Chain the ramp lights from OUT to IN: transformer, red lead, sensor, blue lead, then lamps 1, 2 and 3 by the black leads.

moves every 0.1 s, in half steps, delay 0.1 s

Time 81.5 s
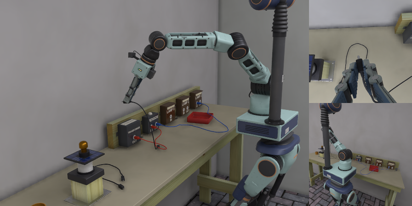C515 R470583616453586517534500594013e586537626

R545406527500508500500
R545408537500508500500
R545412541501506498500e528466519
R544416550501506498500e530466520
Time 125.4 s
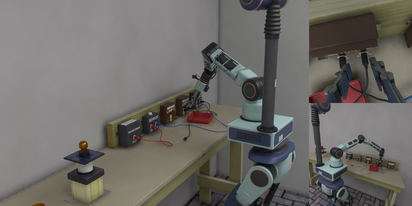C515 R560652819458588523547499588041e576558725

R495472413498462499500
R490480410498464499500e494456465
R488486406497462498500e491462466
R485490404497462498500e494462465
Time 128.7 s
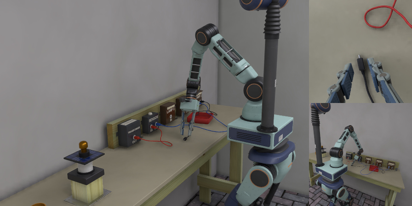C515 R538665708481590460410500543033e563531688

R499516497500500500500e488512500
hold
hold
R499500502500500500471
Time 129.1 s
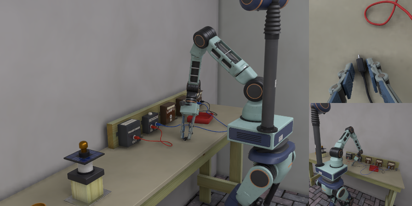C515 R538669707481589459410500543029e561534689

hold
R500500500
hold
hold
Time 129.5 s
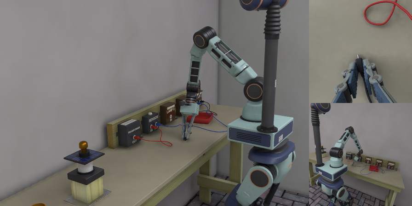C515 R538669707481589459410500543013e561534689

hold
hold
hold
R499476502500514500500
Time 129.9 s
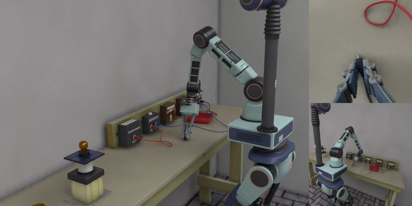C515 R538669707481589459410500543013e561534689

R498454506500530500500
R500446514500536500500
R500450522500538500500
R499456531500538500500
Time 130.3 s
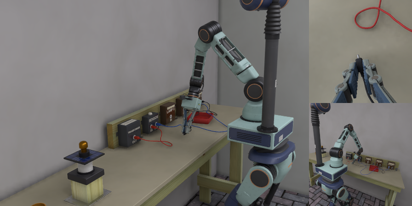C515 R537659710471589466423500564013e568525684

R501460534500538500500
R500466540500538500500
R500470548500540500500e514486490
R501476556500538500500
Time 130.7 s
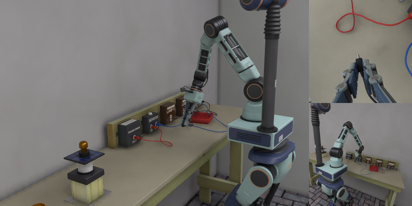C515 R537651717463589474442500582013e573521682

R500482562500538500500
R501486568500538500500
R501490575502540501500
R502494578502538501500
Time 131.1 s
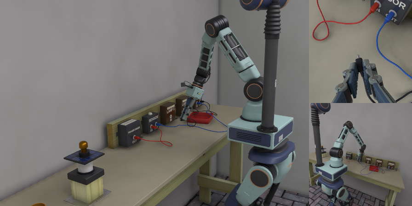C515 R538647733457589487472500596013e575521684

R500498577500538500500
R500500577501538498500e484516513
R498504573503538499500e481518511
R495508566502538501500
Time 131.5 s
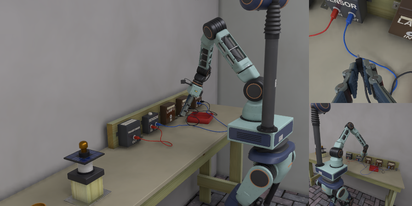C515 R538647748456590498497501600013e573523687

R496512564502538501500
R494516560503538499500
R490520551503538499500
R487524544502538501500
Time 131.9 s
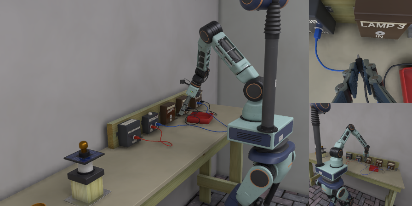C515 R536651763457589513530500596013e567529690

R487528537502538501500
R487528527500532500500e471524497
R487524516500524500500
R492518509500516500500
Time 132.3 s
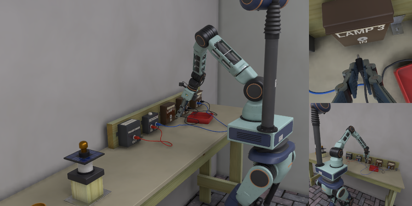C515 R533656769461589522550500587013e563533691

R496512507502510501500
hold
hold
hold
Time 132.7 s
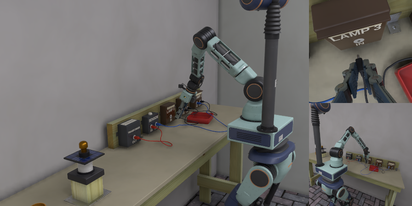C515 R533658770462589525555500583013e561535691

R496498509499500497500
R490498519
R487498523
R487500520
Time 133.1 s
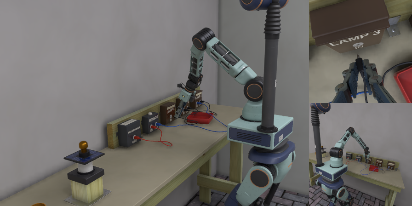C515 R531658773463590525555500583013e560536691

R486500515
R485504512
R486506510
R486506510
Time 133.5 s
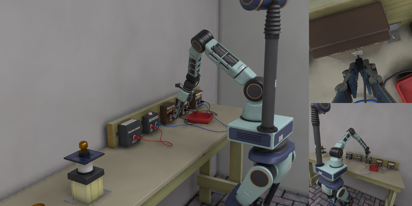C515 R528659776463590525555500583013e558539693

R485502509
R483500511
R482500512501500503500
R480500513
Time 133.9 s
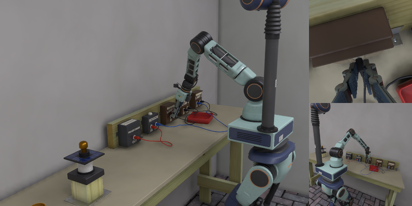C515 R526659778464590524555500583013e557541694

hold
hold
R478500515
R475500517
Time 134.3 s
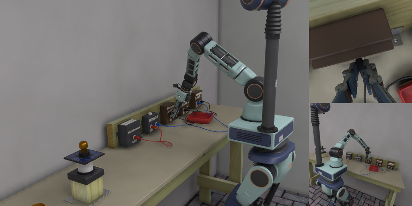C515 R526659778464590524556501583013e557542694

R471500519
R468500520
hold
hold
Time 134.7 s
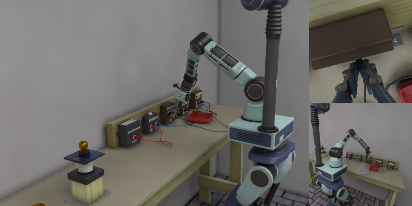C515 R526659778464591523556501583013e556542694

R485500509503498502500e496502495
R497500501503498499500
R501500498
R501500498500500500500
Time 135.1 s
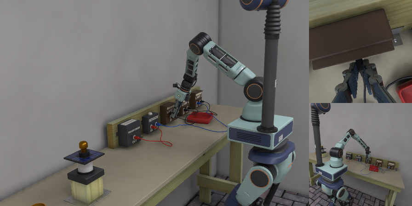C515 R526659778465590524555499583013e556542693

hold
hold
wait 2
R501500498500500500528
hold
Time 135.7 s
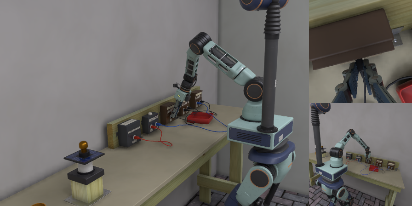C515 R526659778465590524556500583013e556542693

hold
hold
hold
hold
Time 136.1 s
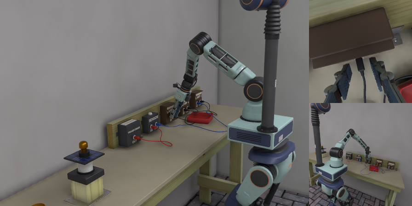C515 R526659777465590524556500583041e556542693

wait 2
R509478494
R518454488501500503500
R528436483504500505500
R536432478504500505500
